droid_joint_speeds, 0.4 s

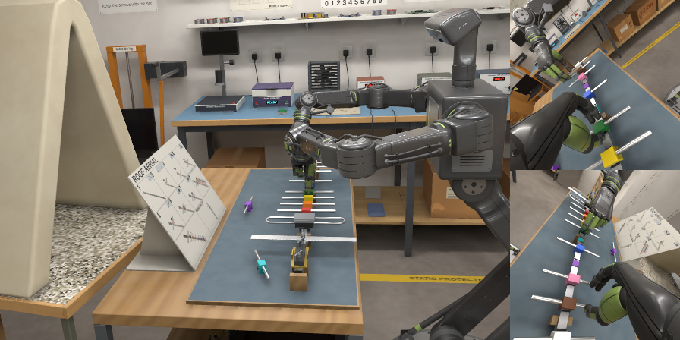R joints 77 57 -75 85 111 -68 -50, 512 -260 99, -3 1 -100, 31 95 0, 32, tips 15 23 124, 23 70 125, 6 70 125, -10 40 66, -21 39 60. L joints 84 26 -89 89 104 -56 -34, 472 -15 83, 0 0 -100, 1 100 0, 23, tips 14 -27 125, 23 -65 125, 6 -65 125, -10 -42 56, -22 -42 51. Torso joints 404. Base. Camera 379 1609 683, 15 -94 -31, -99 -14 -5

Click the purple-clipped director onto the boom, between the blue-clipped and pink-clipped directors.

[0.22, -0.55, -0.38, 0.09, -1.04, 0.61, 1.98, 0.67, 0.000, 0.000, 0.000, 0.000, 0.000, 0.000, 0.000, 0.000, 0.000, 0.000, 0.000, 0.000, 0.000, 0.000, 0.000, 0.19, 0.44, -0.01, 0.29, -0.11, 0.04, 0.52, 0.70, 0.002, -0.002, 0.000, 0.002, 0.000, 0.000, 0.003, 0.000, 0.000, 0.000, 0.002, 0.010, -0.001, 0.005, 0.018, 0.008, 0.000, 0.000, 0.000]
